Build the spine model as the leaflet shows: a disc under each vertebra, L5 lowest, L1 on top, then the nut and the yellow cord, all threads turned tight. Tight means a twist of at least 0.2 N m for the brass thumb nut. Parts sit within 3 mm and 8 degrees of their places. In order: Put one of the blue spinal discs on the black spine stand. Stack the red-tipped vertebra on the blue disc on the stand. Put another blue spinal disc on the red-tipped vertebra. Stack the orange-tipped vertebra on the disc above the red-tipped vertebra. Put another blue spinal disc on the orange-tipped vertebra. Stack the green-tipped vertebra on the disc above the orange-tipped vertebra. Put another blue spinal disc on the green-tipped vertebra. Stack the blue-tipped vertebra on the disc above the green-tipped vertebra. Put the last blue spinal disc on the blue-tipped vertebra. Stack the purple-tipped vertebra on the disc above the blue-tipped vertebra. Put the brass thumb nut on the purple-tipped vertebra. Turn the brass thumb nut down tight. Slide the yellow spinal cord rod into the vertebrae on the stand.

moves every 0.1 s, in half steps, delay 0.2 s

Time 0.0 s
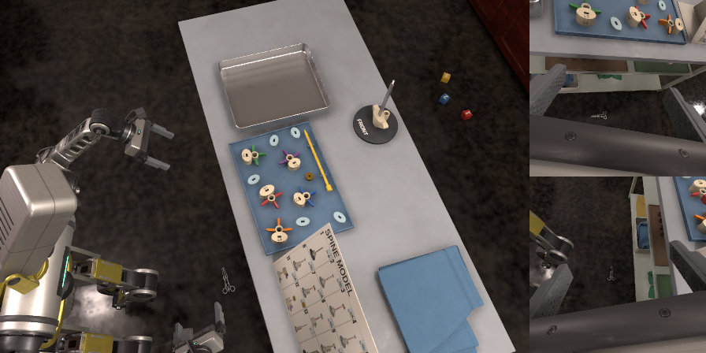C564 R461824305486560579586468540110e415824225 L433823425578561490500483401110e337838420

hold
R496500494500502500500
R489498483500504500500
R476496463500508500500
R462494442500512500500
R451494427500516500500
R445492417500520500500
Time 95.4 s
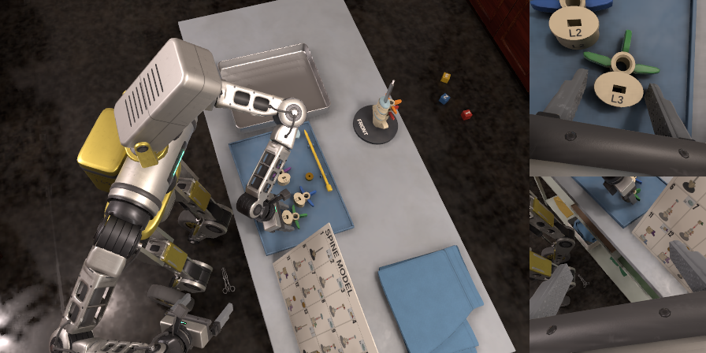C564 R470804310540560569591468474110e387808285 L525864387556582512521500402065e522792441

L500500500500500500490
L500500500500500500490
L500500500500500500490
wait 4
L500486500
L500470500
L502450500
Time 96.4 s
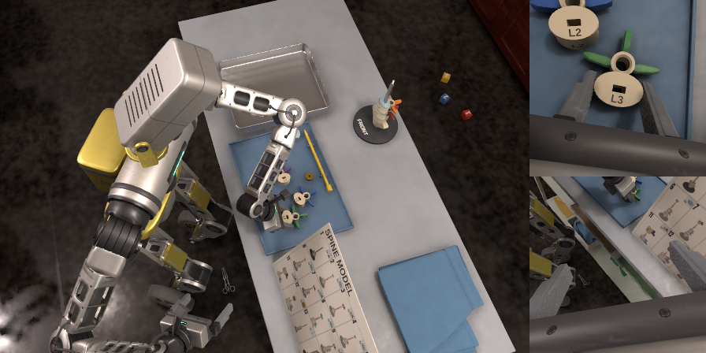C564 R470804310540560569591468474110e387808285 L525862387556582512521500402048e522792441

L506434504
L519428515
L534430530e511448545
L553438545500498500500e508444566
L566446556500496500500
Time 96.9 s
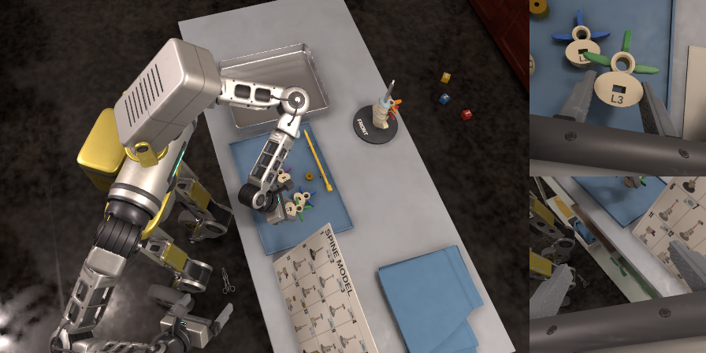C564 R470804310540560569591468474110e387808285 L529846390556582512521500402048e524781447

L572452560
L572452560500496500500
L572452562
L572452562500496500500
L572452562e478468558
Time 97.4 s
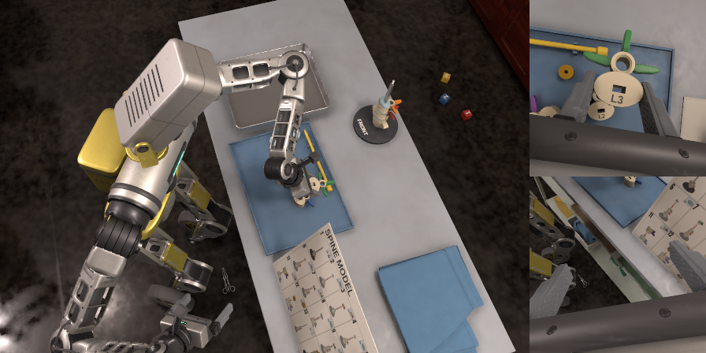C564 R470804310540560569591468474110e387808284 L547833406556582513524500403048e522771468

L572452560502496498500
L572452560
L572452560500496500500
L572450562
L572450562500498500500
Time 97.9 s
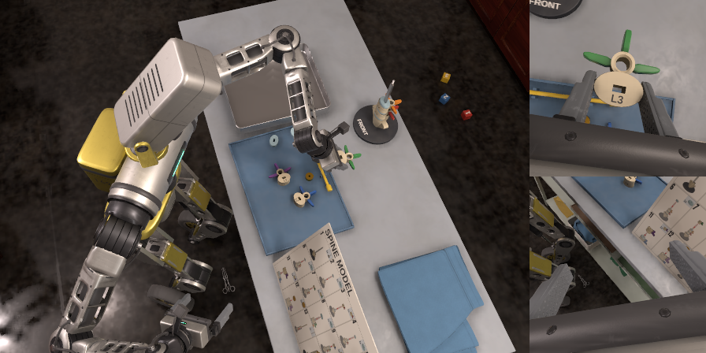C564 R470804310540560569591468474110e387808285 L567819423555582516527500404048e516764482

L572452560500496500500
L572452560e491480511
L572452560500498498500
L572450560500496498500
L566454556
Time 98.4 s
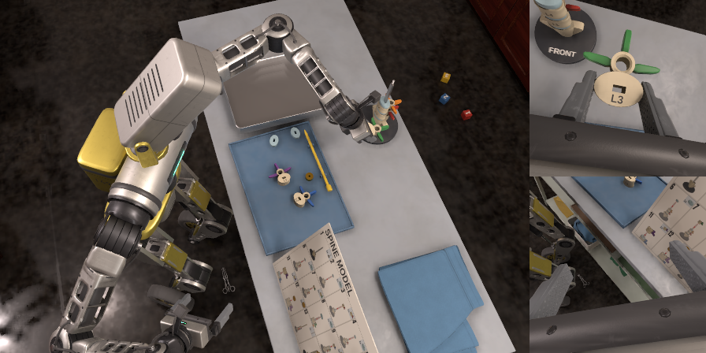C564 R470804310540560569591468474110e387808285 L587806439555582517530500404048e513760487

L557460549502498500500
L542470535502498498500
L527482522
L513492511
hold
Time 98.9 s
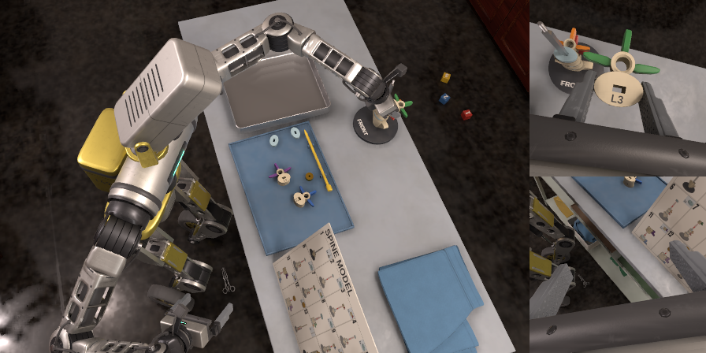C564 R470804310540560569591468474110e387808285 L600797451555582518532500405048e514758485

hold
hold
L501500512
L504500526
L509500548
L512502563
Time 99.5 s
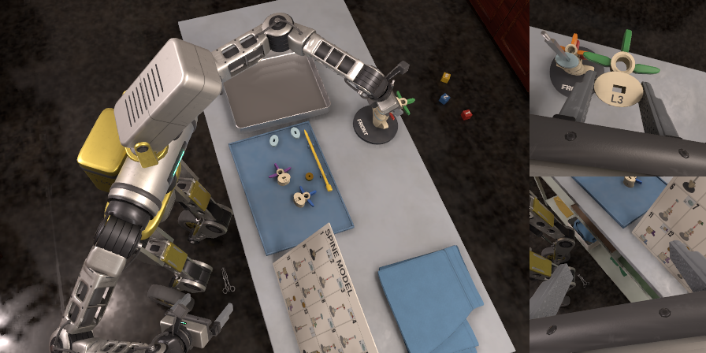C564 R470804310540560569591468474110e387808285 L601797453555582519532500405048e513758486

L513502573
L513500575
L512500571
L510502562
L506508540
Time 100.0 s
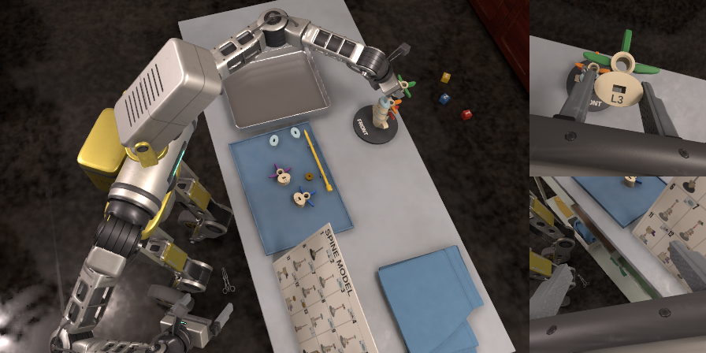C564 R470804310540560569591468474110e387808285 L604797471555582518532500405048e509760492

L503512518
L500512506
L500510502
L500512500
L500514498
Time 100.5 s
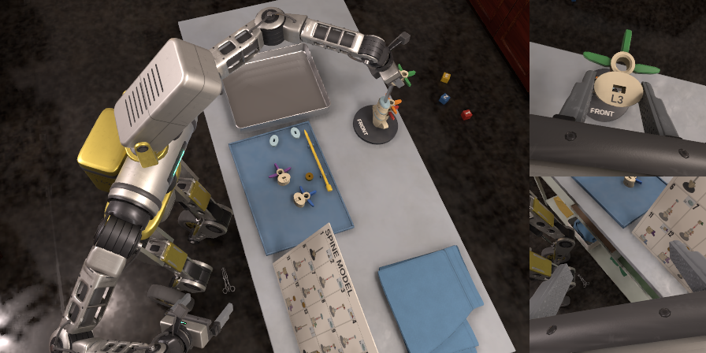C564 R470804310540560569591468474110e387808285 L605800478555582519532500405048e508762493

L500516500500500502500
L500518500
L500518500
L500518500
L500520500
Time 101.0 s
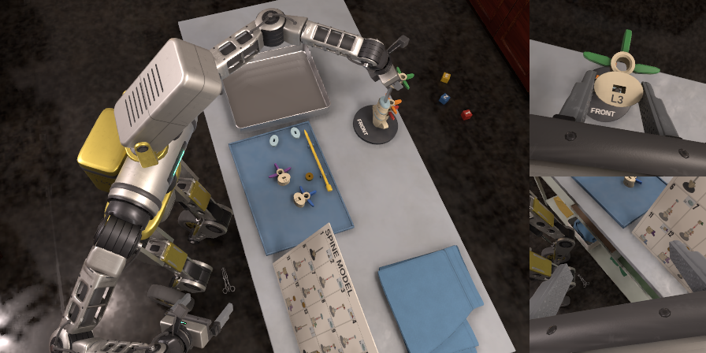C564 R470804310540560569591468474110e387808285 L606804478554582519532501405048e508763493

L500526500e496500502
L500540500
L500554500
L500566500
L500568500
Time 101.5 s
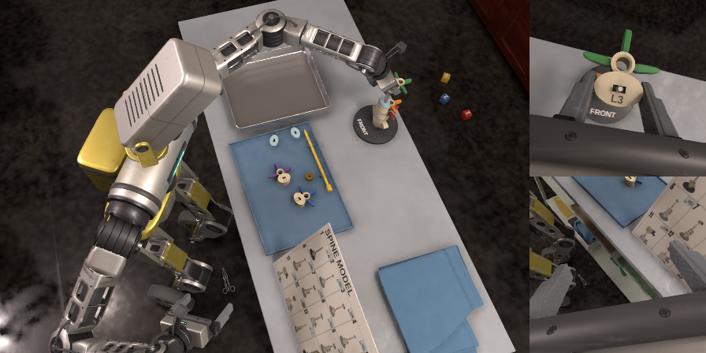C564 R470804310540560569591468474110e387808285 L605812478554582519532501405048e508765494

L500558500
L500546500
L500530498
L500520500
L500510500
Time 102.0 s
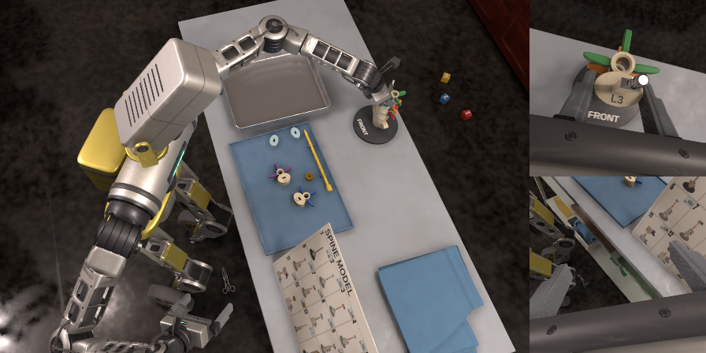C564 R470804310540560569591468474110e387808285 L605828478554582519532500405048e509770493

hold
hold
L498504500500500500516
hold
L500500500
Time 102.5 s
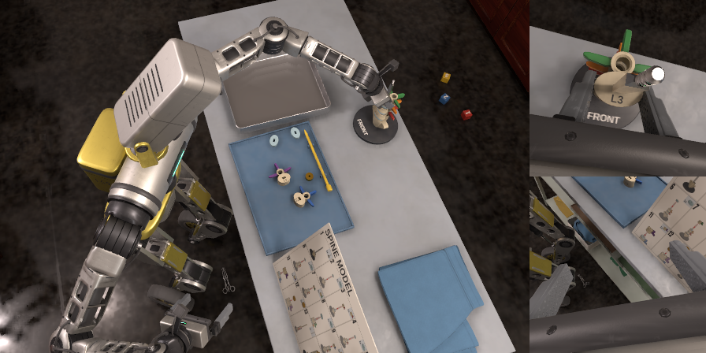C564 R470804310540560569591468474110e387808285 L605829478555582518532500405064e509770493

hold
hold
L492492497
L482482493
L465468490
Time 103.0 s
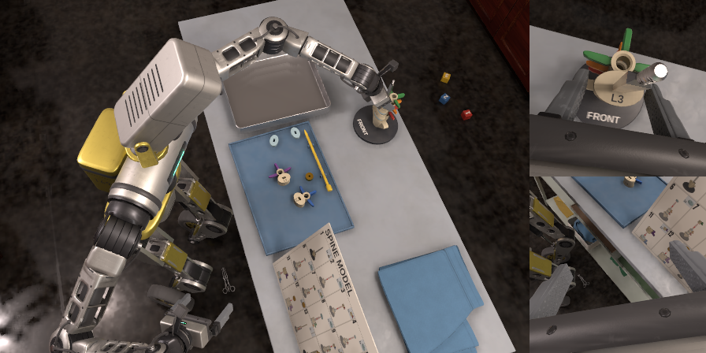C564 R470804310540560569591468474110e387808285 L604828477555582519532500405064e509770493

L451462485500500500494
L435466484498500502500
L423480483498500504500
L413502485498502504500
L405520486498504506500
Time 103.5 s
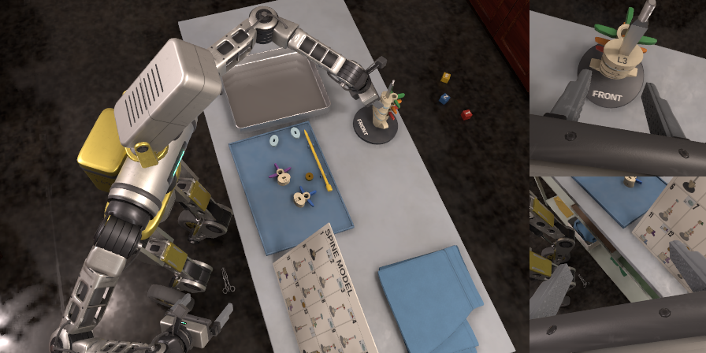C564 R470804310540560569591468474110e387808285 L588821473554582518531500405058e500768503

L399530488499504508500
L399532488498502506500
L399532488498502506500
L399532488499502508500
L399532488497504508500
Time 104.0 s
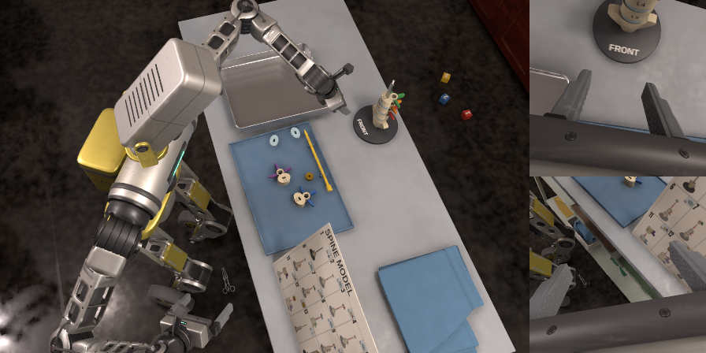C564 R470804310540560569591468474110e387808285 L563827470551585515529500404058e485770513

L399532488496504506500
L401538488498502506500
L409546488498502506500
L427558491498502506500
L447562493
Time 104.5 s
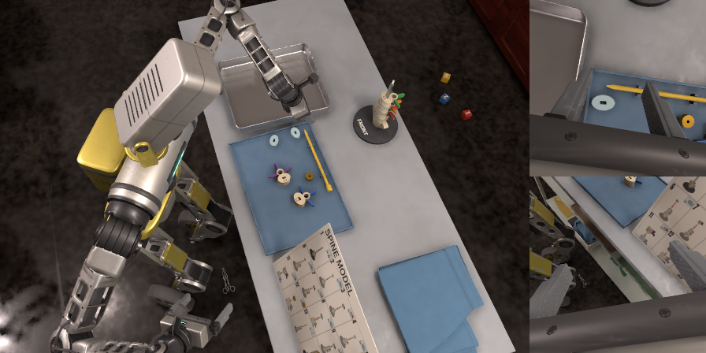C564 R470804310540560569591468474110e387808285 L535838467546588512526500403058e472771518

L470550494
L484534495
L494516498
hold
L500500500
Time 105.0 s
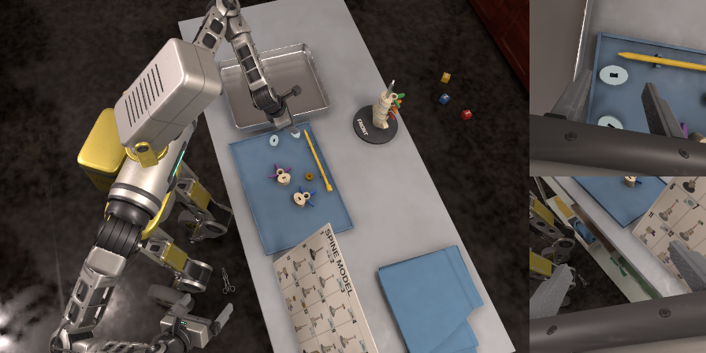C564 R470804310540560569591468474110e387808285 L529848466545588512526500403058e473771518

hold
L500502500
L504512502
L508526503
L512542505
L514552505
L512548503
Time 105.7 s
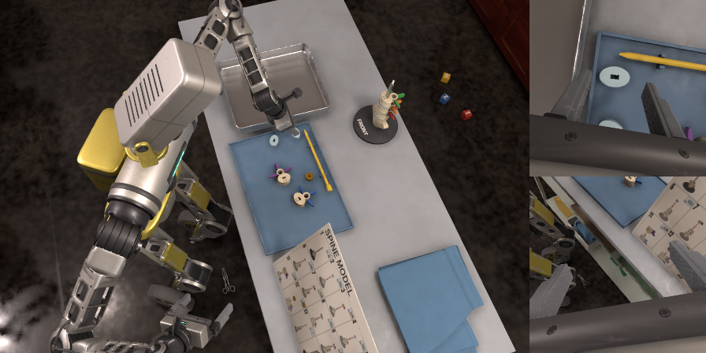C564 R470804310540560569591468474110e387808285 L531855467545588512526500403058e476772517

L510536501
L508526501
L504520502
L504512498
L504504494
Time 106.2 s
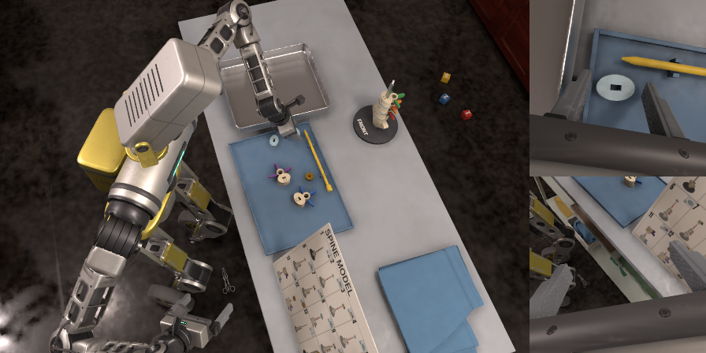C564 R470804310540560569591468474110e387808285 L533863467545588512526500403058e481775514

L505502488500500500500
L505502484
L505502482
L505502484
L505500488
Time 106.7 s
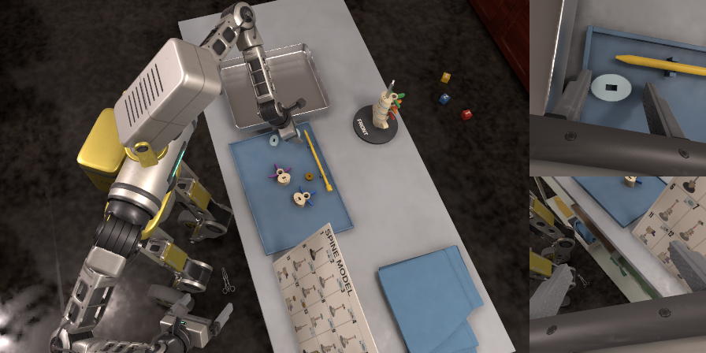C564 R470804310540560569591468474110e387808285 L534864464545588513526501404058e484776513

L503500490
L502504496
L498506502
L498506504
hold
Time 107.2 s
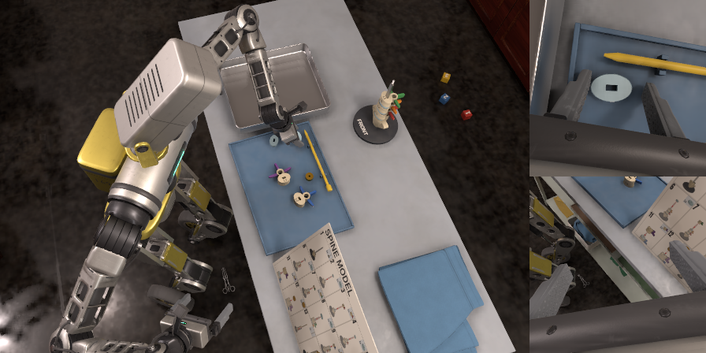C564 R470804310540560569591468474110e387808284 L534864463545588512526500403058e486777512

L500500500
L500500500500500500460
L500500500500500500460
L500500500500500500460
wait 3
L500500500500500500490
L500500500500500500490
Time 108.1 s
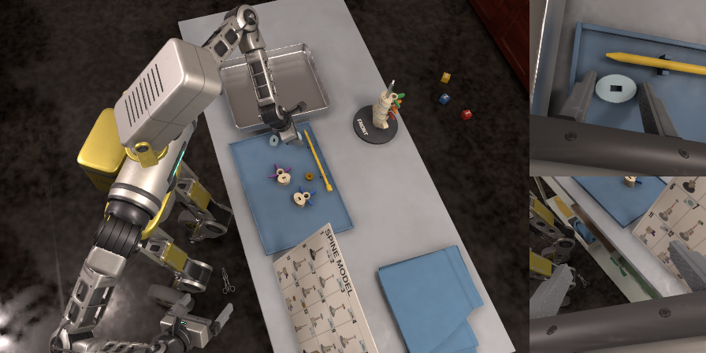C564 R470804310540560569591468474110e387808285 L534865463545588512526500403044e486777512

L500500500500500500490
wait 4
L500486500
L500470500
L502448500
L508430501
L522422505
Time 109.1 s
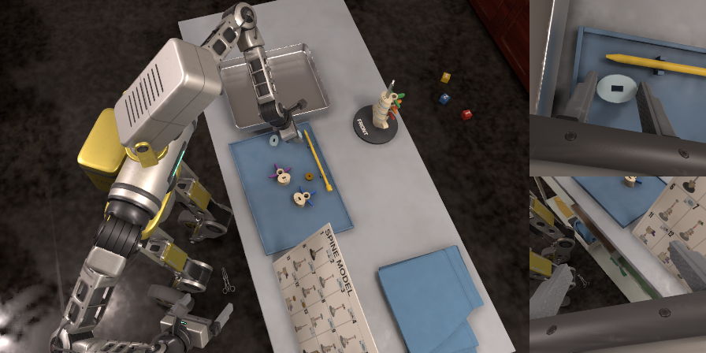C564 R470804310540560569591468474110e387808285 L535856463545588512526500403044e483775513

L541420507500502500500
L563424512
L577430515500502500500
L583432515500504500500
L585430515
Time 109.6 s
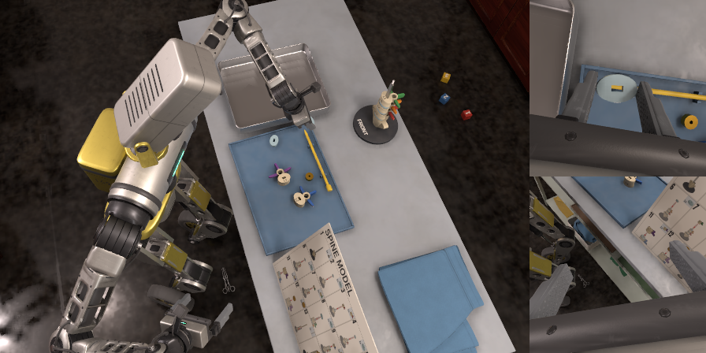C564 R470804310540560569591468474110e387808285 L547837465545589511525500403044e480771515

L583430515502502498500
Re500500500 L583430515502504498500e539486480
L583430517
L583430517500502500500
L583432515500504500500
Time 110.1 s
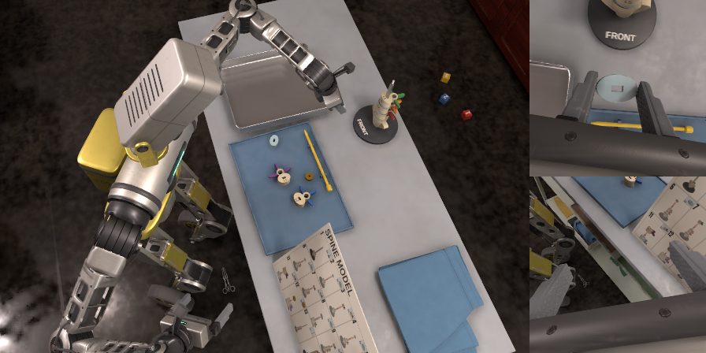C564 R470804310540560569591468474110e387808285 L572816470546588510521500402044e490768510

L583430515
L577434515500502498500
L569442514502502498500
L551458511502502498500
L532474506
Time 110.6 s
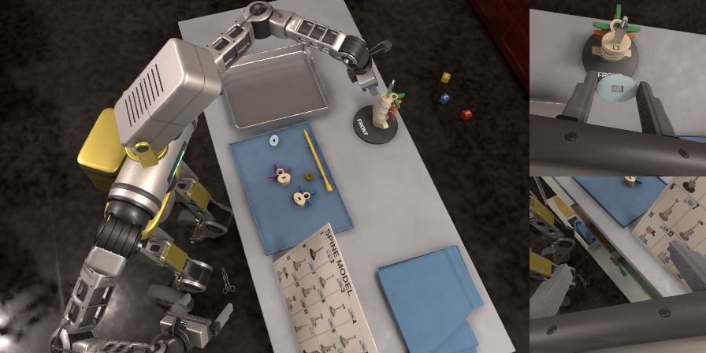C564 R470804310540560569591468474110e387808285 L593799474546588509518500402044e502764500

L514488503
L504496502
L500500502500500500500
hold
L502500500
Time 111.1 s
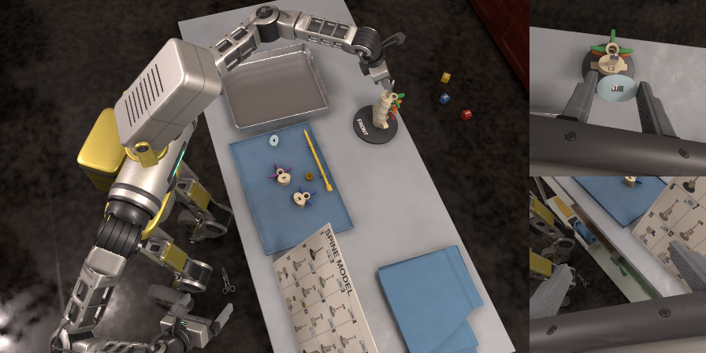C564 R470804310540560569591468474110e387808285 L596797474546588509518500402044e505763497

L510500503
L523502509
L537502512
L545504515500500500500
L533508512
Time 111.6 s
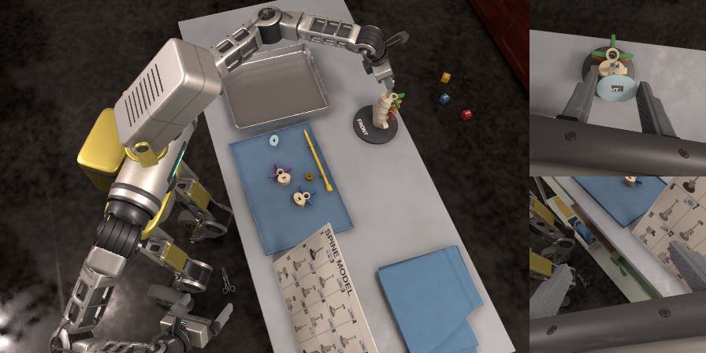C564 R470804310540560569591468474110e387808285 L602797477546588508518500402044e508762494

L516514507
L506512502
L500510500
L498512500
L500514502
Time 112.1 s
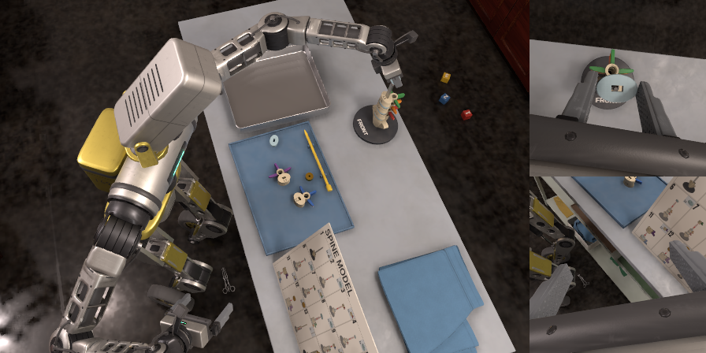C564 R470804310540560569591468474110e387808285 L605800478546588508518500402044e511763490

L500516500
L500518500
L500520500
L500520500
L500522500e498500502
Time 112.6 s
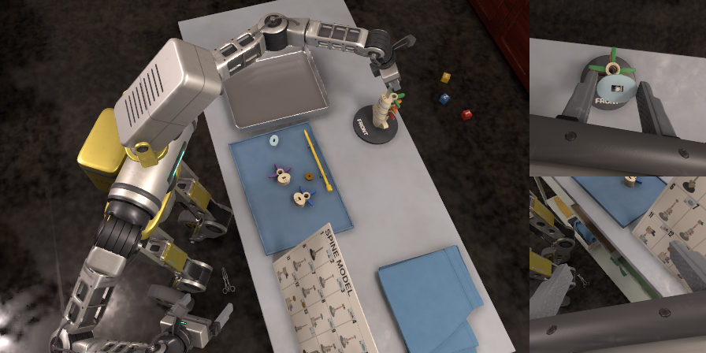C564 R470804310540560569591468474110e387808285 L605804478546588509518500402044e510765491

L500528500
L500542500
L500558500
L500556500
L500546500
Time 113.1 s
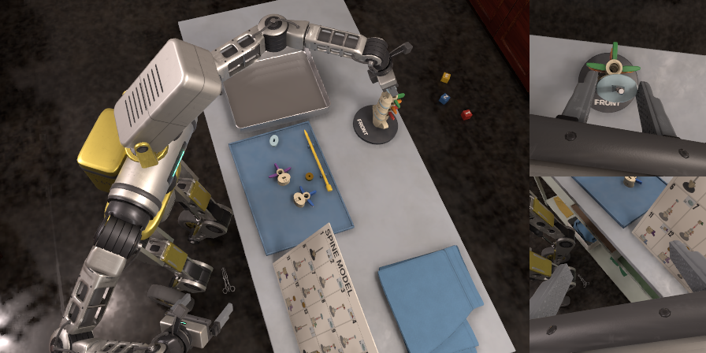C564 R470804310540560569591468474110e387808284 L605815478546588509518500402044e510767492

L500532500
L500520500
L500510500
hold
hold
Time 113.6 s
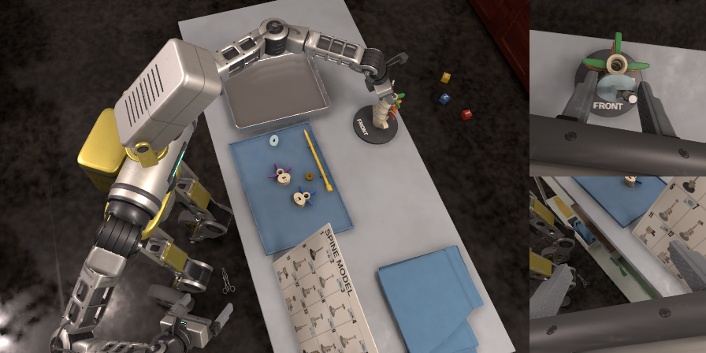C564 R470804310540560569591468474110e387808284 L605822478546588508518500402044e510770492

L500502500500500502516
hold
hold
hold
L496494500
L488484499
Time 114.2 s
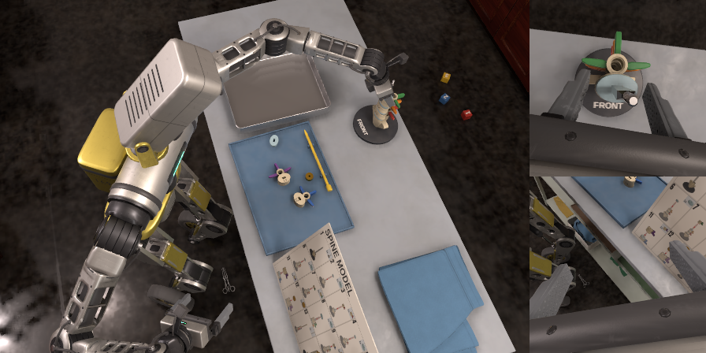C564 R470804310540560569591468474110e387808284 L605823478545589508518500402060e510770491

L474470496
L459456491
L448456477500498500503
L439468462500496500500
L435490446500494500500
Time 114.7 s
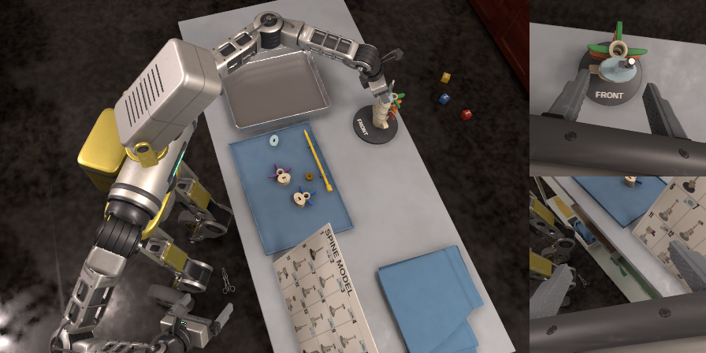C564 R470804310540560569591468474110e387808284 L595813474546588509519500402063e505768498

L432512432500490500500
L431524424500490500500
L433528420500490498500
L433528420500490498500e513500487
L433528422500490500500e519498481
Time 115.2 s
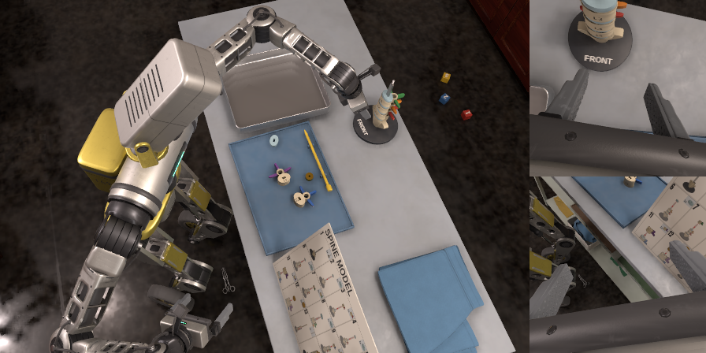C564 R470804310540560569591468474110e387808284 L576817455547588513527500404063e502768501

L431528422500490500500e526500472
L431528422500490500500
L433526422500490500500
L433528422500490500500
L433526422500488500500
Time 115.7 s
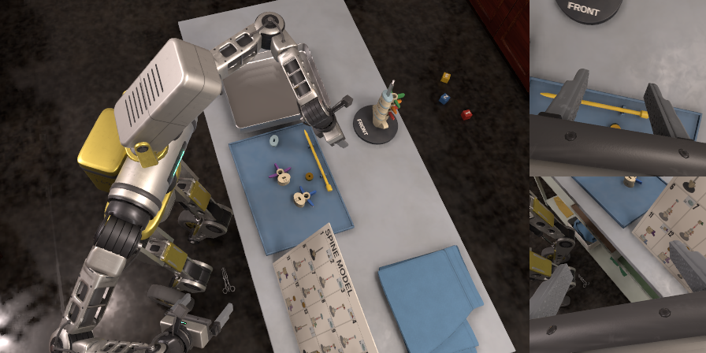C564 R470804310540560569591468474110e387808285 L558824434546587518536500407063e509769493

L431526422500488500500
L433526422502490498500
L433528422502490498500e539520415
L433530424500490500500e532522410
L435536426500490500500e528514402
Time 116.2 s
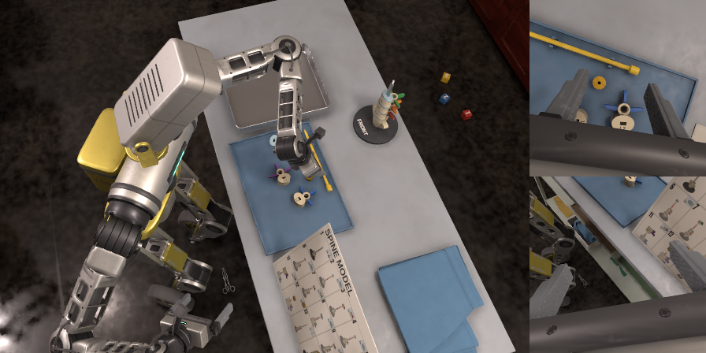C564 R470804310540560569591468474110e387808285 L541831414545586523545500410063e520774473

L448548437500492500500e518514409
L469558458500494498500e508522437
L485560481
L498548494
L504528500
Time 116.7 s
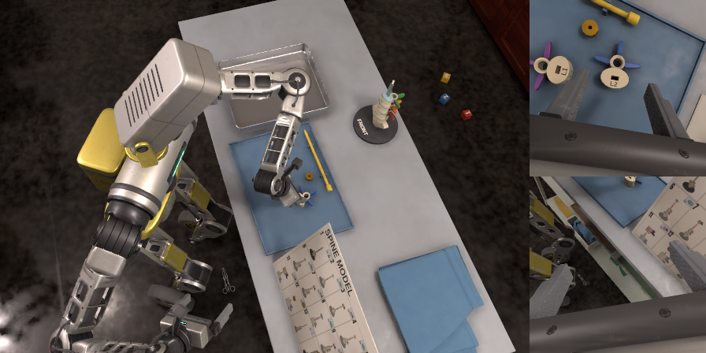C564 R470804310540560569591468474110e387808285 L530846400545586526550500414063e524780454

hold
hold
hold
hold
L502508502
L506520504
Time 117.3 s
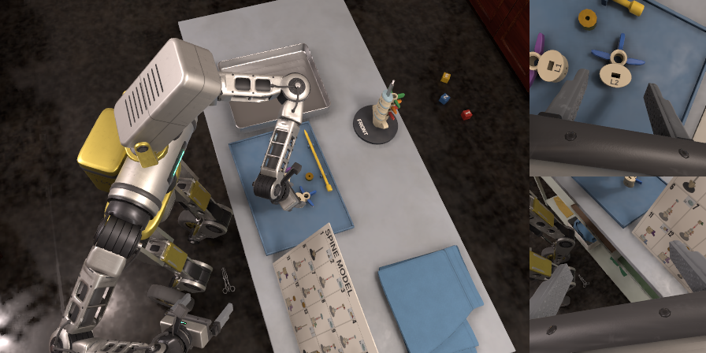C564 R470804310540560569591468474110e387808285 L530848401545586526550500413063e524782454

L510536505500498500500
L512546507
L510544507
L508536507
L508530505
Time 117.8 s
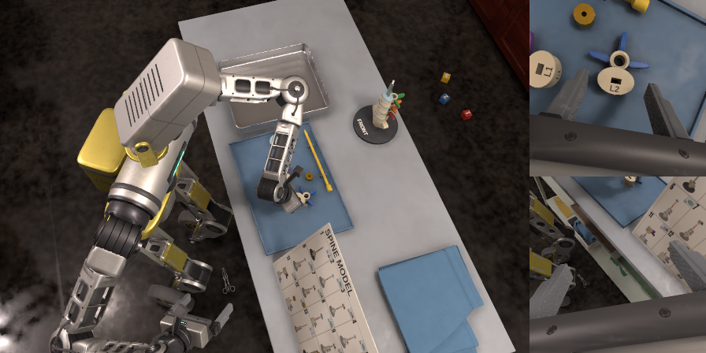C564 R470804310540560569591468474110e387808285 L533857402544586526551500414063e523787454

L506526504
L504520502
L502516500
L502510500
hold
